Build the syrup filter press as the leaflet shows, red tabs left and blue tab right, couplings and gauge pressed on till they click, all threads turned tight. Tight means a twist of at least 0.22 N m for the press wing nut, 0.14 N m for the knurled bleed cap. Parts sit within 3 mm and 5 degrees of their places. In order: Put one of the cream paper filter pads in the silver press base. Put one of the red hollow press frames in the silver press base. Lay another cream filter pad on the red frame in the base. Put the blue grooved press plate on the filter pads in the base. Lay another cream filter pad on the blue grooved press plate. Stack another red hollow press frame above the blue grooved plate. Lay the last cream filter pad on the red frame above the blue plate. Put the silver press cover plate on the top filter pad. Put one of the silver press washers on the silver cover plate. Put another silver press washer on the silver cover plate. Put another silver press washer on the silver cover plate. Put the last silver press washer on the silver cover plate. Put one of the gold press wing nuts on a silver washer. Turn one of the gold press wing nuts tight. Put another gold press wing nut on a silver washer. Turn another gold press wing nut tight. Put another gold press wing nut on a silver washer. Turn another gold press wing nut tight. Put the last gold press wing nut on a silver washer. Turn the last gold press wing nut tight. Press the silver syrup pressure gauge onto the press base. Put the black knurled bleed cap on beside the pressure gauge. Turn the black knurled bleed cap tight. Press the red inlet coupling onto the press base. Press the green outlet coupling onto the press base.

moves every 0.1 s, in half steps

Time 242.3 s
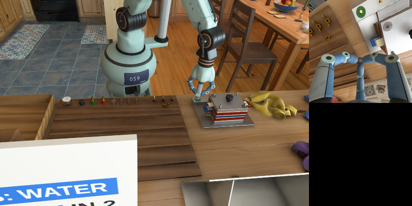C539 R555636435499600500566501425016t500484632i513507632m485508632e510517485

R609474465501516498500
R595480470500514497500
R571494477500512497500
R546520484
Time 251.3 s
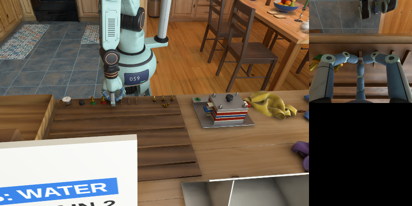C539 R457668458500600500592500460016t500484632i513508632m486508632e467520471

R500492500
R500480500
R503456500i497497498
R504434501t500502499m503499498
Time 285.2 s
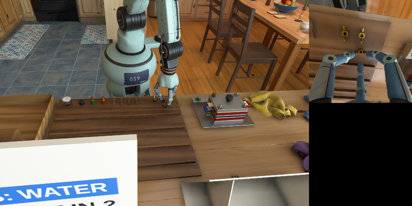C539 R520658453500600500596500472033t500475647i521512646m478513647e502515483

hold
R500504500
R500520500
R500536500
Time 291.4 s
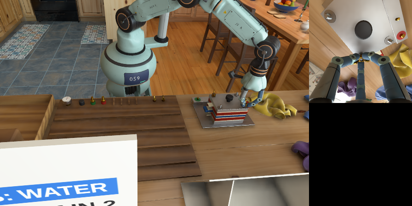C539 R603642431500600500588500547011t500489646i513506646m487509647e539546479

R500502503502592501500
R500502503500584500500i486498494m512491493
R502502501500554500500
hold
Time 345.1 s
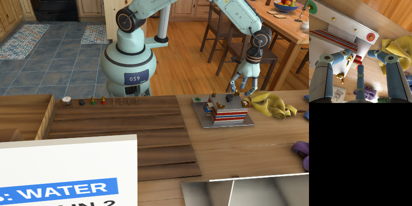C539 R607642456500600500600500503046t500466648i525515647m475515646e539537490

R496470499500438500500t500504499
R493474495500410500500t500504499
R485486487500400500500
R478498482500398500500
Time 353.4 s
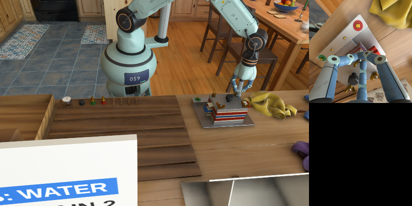C539 R602644452500600499547499412010t500486643i510495643m494512645e537536488

R492498497502496501500t501506497i485505495m507484493
R492498497502466501500t500502499i496501499m502495498
R492498497500436500500t500499500i501500500m499501500
R492498497500420500500t500497500i503501499m497502500
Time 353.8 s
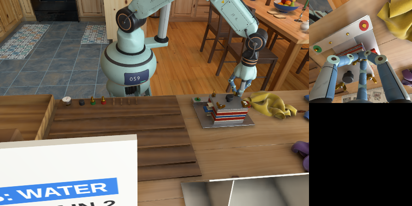C539 R602643451500600500573499431013t500485644i512496645m493513646e537536488

R495498497500422500500t500495500i503502499m496503500
R498494499500450500500t500485502i515513501m484505501
R500488500t500488502i517515501m484502501
R500474500t500493502i511517502m487500501
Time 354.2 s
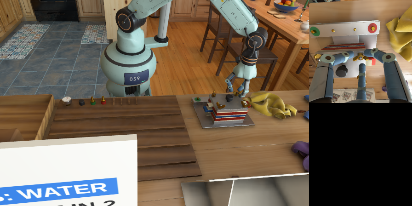C539 R601641451500600500590500456039t500472645i526508645m479516646e536535488

R500464500500492500500i503509501
R500474500500456500500t500500501i498504501m498499500
R500492500500416500500m499499500
R500500500500398500500
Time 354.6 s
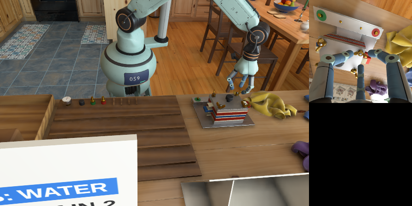C539 R601637451500600500600500497042t500471647i526514646m475515647e535533489

R500502500500396500500
R500500500500396500500
R500500500500394500500
R500500500500396500500
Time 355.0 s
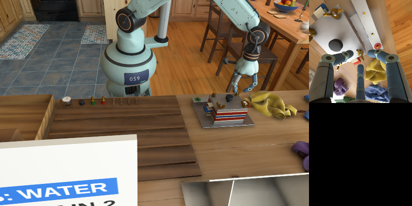C539 R601637451500600500573500569042t500471647i526514646m475515647e535533489

R500500500500394500500
R500500500498394499500
R500500500498394499500
R500500500500394500500
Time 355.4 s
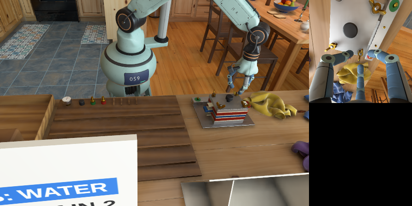C539 R601637451500600500500500600042t500471647i526514646m475515647e535533489

R500500500500394500500
R500500500501396498500
R500500500501402498500
R500500500500440500500
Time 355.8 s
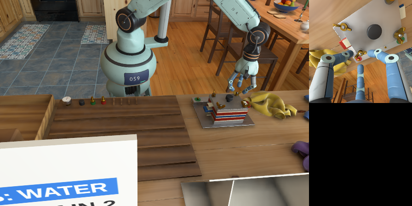C539 R601637451500600500434500575042t500471647i526514646m475515647e535533489

R500500500498478499500
hold
R500500500500500500500
R500500500
hold
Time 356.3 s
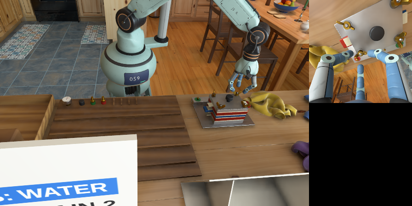C539 R601637451500600500431500572042t500471647i526514646m475515647e535533489

R500500500500508500500
R500502500500544500500
R500504500500582500500
R500504500500600500500
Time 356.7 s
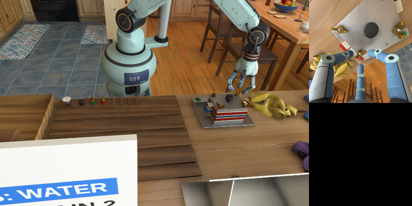C539 R601638451500600500457500590042t500471647i526514646m475515647e535533489

R500504500502602501500
R500504500502602501500
R500504500499604502500
R500504500499604502500
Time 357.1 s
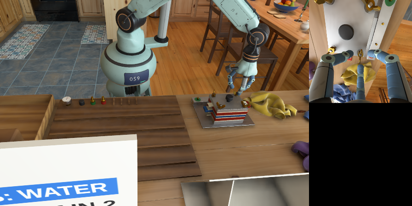C539 R601638451500600500533500594042t500471647i526514646m475515647e536533489

R500506500500596500500
R500520500500560500500
R500532500
R500524500
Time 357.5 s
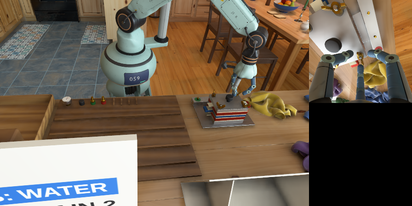C539 R601643451500600500572500570042t500471647i526514646m475515647e537535488

hold
hold
hold
Rt500505500i496498500m504497500
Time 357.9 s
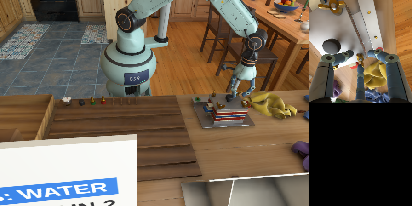C539 R601643451500600500571500570042t500472647i525514646m475514647e537536488

hold
Rt500505500i496498500m504497500
Rt500505500i496498500m504498500
Rt500505500i496498500m504498500
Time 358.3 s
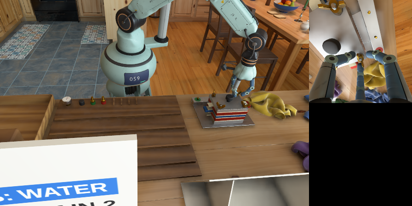C539 R601643451500600500571500570029t500479647i521511646m480511647e537535488

Rt500505500i496498500m504498500
Rt500505500i496498500m505498500
Rt500505500i496498500m501500500
Rt500505500i496498500
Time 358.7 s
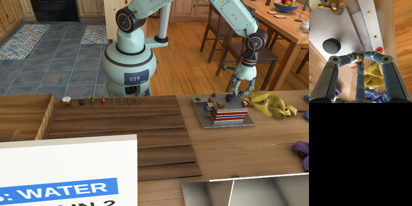C539 R601643451500600500571500570020t500485647i516509647m482510647e537535488

Rt500505500i496498500m499501499
Rt500500499i496498500
Rt500499499i496498500
Rt500504499i498499499m503499499
Rt500510496i492496495m509495496
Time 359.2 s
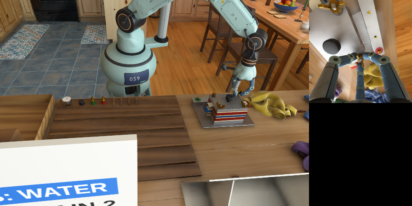C539 R601643451500600500571500570018t500485647i513507647m481510646e537535488

Rt500512495i489494493m512493494
Rt500512495m512494495
R502500501500506500500t500512494i487492492
R502500501500534500500t500513493i486491491m510497496
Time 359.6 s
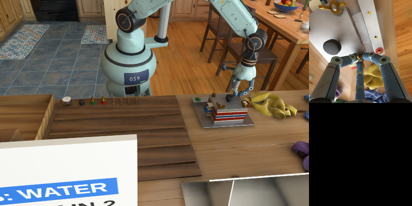C539 R601644451500600500573501569012t500488646i512507646m486506644e537536488

R502500501500564500500t500513493i485490490
R503500502500578500500
R502500504503576500500i482493490m506495496
R501500506503546500500i480496490m504494497
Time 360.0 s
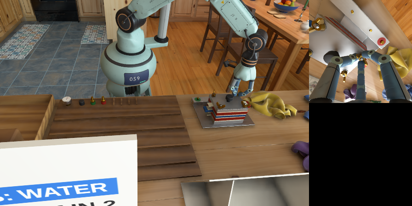C539 R601644450500600500597500524011t500488646i517502646m491507643e537536488

R501500508500518500500i480496490m507494495
hold
hold
R504500508502528501500
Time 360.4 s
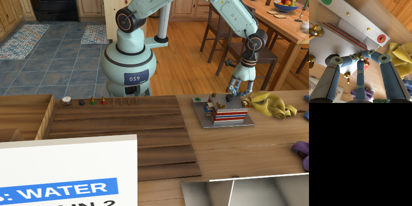C539 R601644450500600500598500517010t500489646i517502646m491505642e537536488

R504500508502552501500
R503500510500540500500
hold
R506498512500506500500
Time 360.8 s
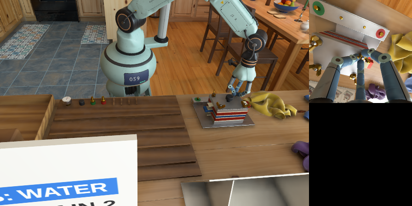C539 R601644450500600500600500494009t500490645i519500646m494504641e537536488

hold
hold
R506498512501468498500t500510495i479497491m503498499
R505500513501434498500t500502497i486501494m497502501
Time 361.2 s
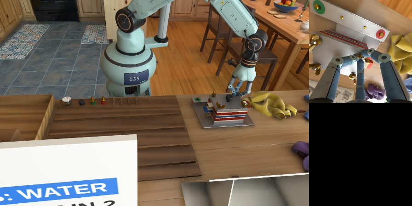C539 R601644450500600500600500503008t500490646i519500646m493503641e537536488

R505500511500420500500t500486500i501508499m485509505
R504498508500424500500t500477501i513514501m479515506
R503492507500452500500t500476502i517514502m479515505
R499486502t500484501i513512502m487509502
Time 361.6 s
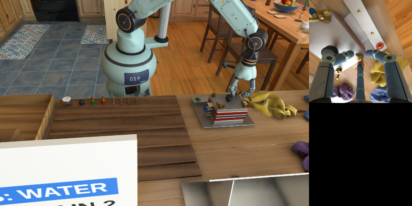C539 R602643451500600500586500552044t500469647i526512646m474515647e537535488

R496470499t500494500i505506500m495503500
R488454499500504500500t500499500
R460456501500512500500t500501500
R428466500500520500500
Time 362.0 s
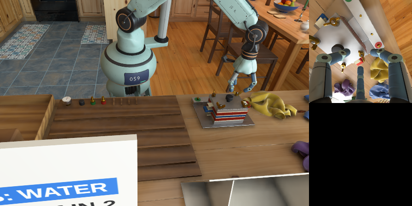C539 R598635451500600500587500549056t500463647i531518646m469518647e532529490

R400482499500528500500
R382494499502534501500
R380502500502534501500
R377506500500534503500
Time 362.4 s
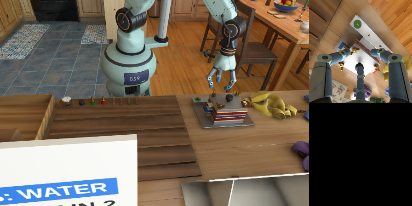C539 R574633451501600500596499527056t500464647i531518646m469518647e517517492

R377508500500534503500
R380510500500534503500
R377514500500534503500
R377516500499534502500
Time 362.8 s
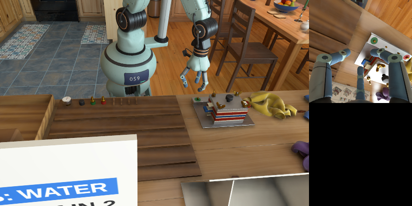C539 R546635451500600500600500502056t500464647i531518646m469518647e504510494

R380514500499534502500
R381514501502534501500
R380514500502534501500
R378516499500534503500
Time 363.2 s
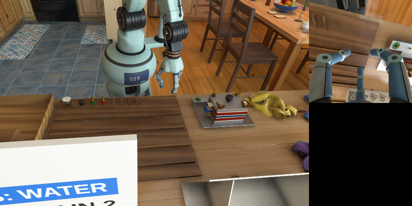C539 R520639452501600500597499476056t500464647i531518646m469518647e493506496

R380516500500534503500
R380514500499534502500
R380514500499534502500
R378516499500534503500
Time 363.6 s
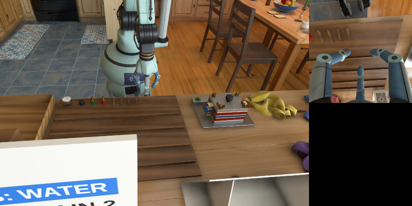C539 R493642452502600500587499451056t500464647i531518646m469518647e485505496

R378516499500534503500
R381516498500534503500
R378516499500534503500
R378516499499534504500
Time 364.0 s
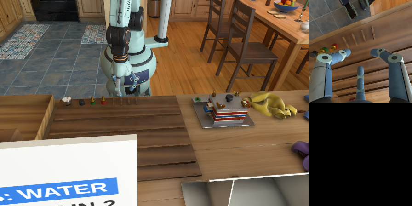C539 R467645452502600500572499430056t500464647i531518646m469518647e476506492

R378516499499532504500
R376516497500532503500
R375516496500534503500
R378516499500534503500
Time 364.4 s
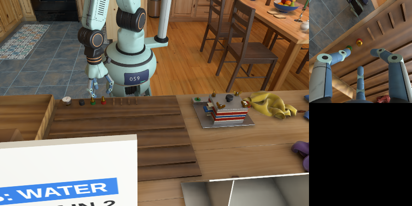C539 R440648452501600500552499415056t500464647i531518646m469518647e463510487

R378516499500534503500
R379516497500534503500
R389514497500530503500
R405512498499526502500
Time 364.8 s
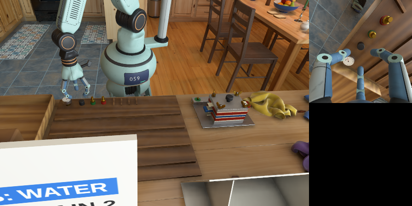C539 R415652452501600500529500404056t500464647i531518646m469518647e449515483

R430510499499520502500
R455506497500512503500
R478502496
hold
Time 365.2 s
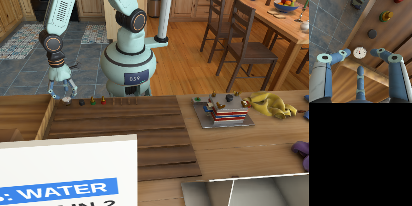C539 R404653452500600500519500402056t500464647i531518646m469518647e442518482

R498500499500500500500
hold
hold
R500514503
